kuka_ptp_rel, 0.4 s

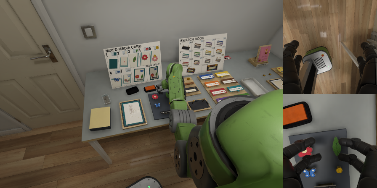R joints 30 13 42 43 151 103 -129, 568 -467 854, 22 -6 -97, -39 -92 -3, 45, tips 18 -36 137, 18 24 131, -18 24 131, -18 -26 131. L joints 49 -20 87 49 125 145 -128, 363 510 986, 8 3 -100, 93 -37 6, 126, tips 18 74 147, 18 -74 147, -18 -74 147, -18 74 147. Torso joints 742. Base. Head -27 51. Camera 101 -35 1583, 56 -29 -78, -45 -89 0

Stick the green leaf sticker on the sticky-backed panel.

R: PTP_REL {A1 1.36, A2 2.63, A3 -2.99, A4 -2.18, A5 2.35, A6 -4.28, A7 -4.86}
R: GRIP(30.7)
R: SET_thumb({thumb_x 0.0, thumb_y 9.6, thumb_z -1.1})
R: SET_index({index_x 0.0, index_y -1.8, index_z 0.5})
L: PTP_REL {A1 0.05, A2 -0.02, A3 0.01, A4 0.01, A5 0.02, A6 0.00, A7 -0.03}
